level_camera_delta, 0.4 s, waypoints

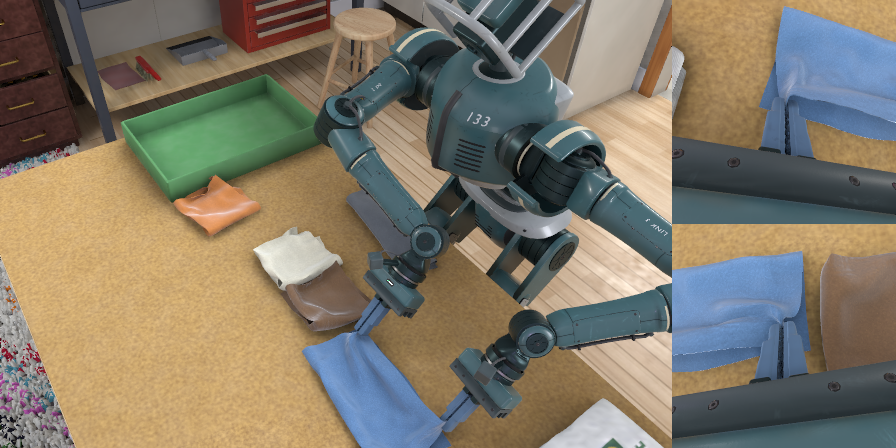R 59 964 732, -57 73 -38, -56 -1 83, 2. L 194 967 538, -59 73 -34, -51 -2 86, 2. Base. Camera 999, 0 69 73, 100 -1 0

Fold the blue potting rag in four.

R499500499500500500530 L501500499500500500530 B500500500
